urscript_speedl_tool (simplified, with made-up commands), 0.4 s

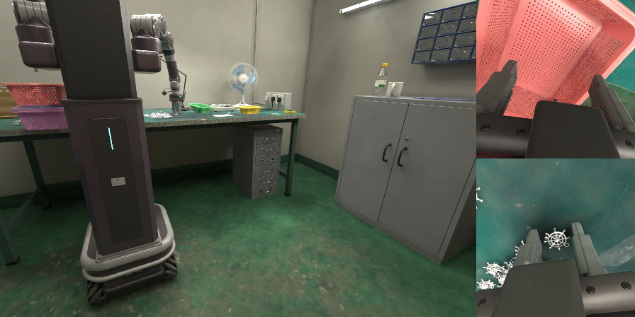R -435 194 1587, 1 100 -1, 80 -1 -60, 41. L -919 -51 1143, 0 100 0, 79 0 61, 94. Base. Camera 963, 1 32 95, 100 -2 0

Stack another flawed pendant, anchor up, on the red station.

right: speedl(in_tool([-0.001, 0.001, 0.015, 0.00, 0.00, 0.00]), a=5)
right: rq_move(142)
left: speedl(in_tool([0.000, 0.000, 0.000, 0.00, 0.00, 0.00]), a=5)
left: rq_move(0)
set_base([0.000, 0.000, 0.000])
